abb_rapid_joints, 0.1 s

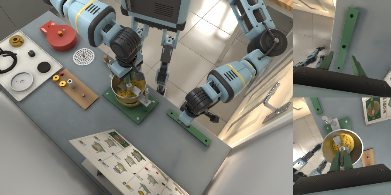R joints 105 5 -100 81 -85 81 12, 459 37 190, 0 0 -100, 90 -44 0, 12. L joints 77 47 -81 87 74 -80 107, 493 309 52, -1 1 -100, 92 -39 -1, 53. Torso joints 501. Base. Camera 832 217 884, -42 -11 -90, -32 95 3
T_ROB_R: MoveAbsJ [105.4,4.7,-99.6,80.7,-84.7,81.5,11.5], vmax, fine, tool0;
T_ROB_R: g_MoveTo 11.5;
T_ROB_L: MoveAbsJ [76.8,47.4,-81.3,86.7,73.9,-80.0,106.7], vmax, fine, tool0;
T_ROB_L: g_MoveTo 52.9;
Set_torso [501.2];
Set_base [0.0,0.0,0.0];

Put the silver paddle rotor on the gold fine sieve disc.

T_ROB_R: MoveAbsJ [105.6,4.8,-99.6,80.9,-84.7,81.5,11.7], vmax, fine, tool0;
T_ROB_R: g_MoveTo 0.0;
T_ROB_L: MoveAbsJ [76.9,47.5,-81.2,86.9,73.9,-80.1,106.8], vmax, fine, tool0;
